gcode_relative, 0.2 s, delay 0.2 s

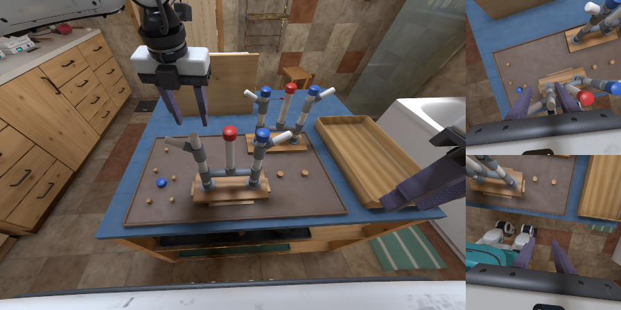R 241 -288 303, 0 0 -100, 2 -100 0, 45. L 487 94 290, 16 -2 -99, -11 -99 0, 59. Base. Head -2 50. Camera 147 -2 544, 64 -2 -77, -3 -100 0

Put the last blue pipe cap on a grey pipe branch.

T2 G91 G1 X0.4 Y40.9 Z-25.2 A0.2 B1.3 C-2.0 S58.9
